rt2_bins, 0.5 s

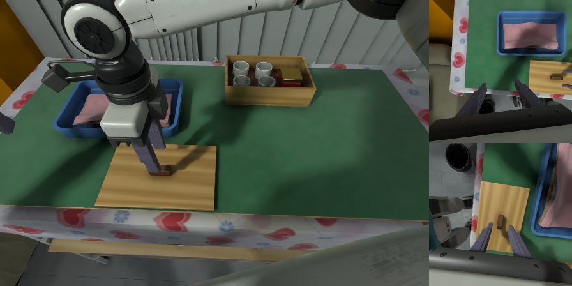R 400 49 94, -1 0 -100, 97 -25 0, 45. L 443 314 198, 19 -1 -98, -5 -100 0, 80. Base. Head -12 53. Camera 142 -16 456, 58 -13 -80, -22 -98 0

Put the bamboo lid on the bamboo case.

0 127 131 90 128 128 128 165 128 128 128 128 128 128 96 128 128 128 128 128
